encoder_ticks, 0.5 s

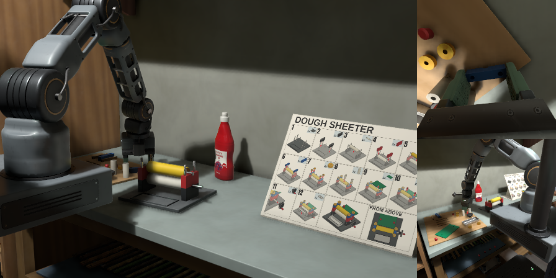R joints -20 49 101 15 22 135, 511 180 27, 11 14 -98, 78 -63 0, 61. Torso joints 450. Base. Camera -605 -1067 483, 74 64 -22, 66 -75 0
1825,2605,3201,2219,2295,3582,61,450,0,0,2048

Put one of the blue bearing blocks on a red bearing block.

1826,2580,3211,2210,2310,3590,49,450,0,0,2048
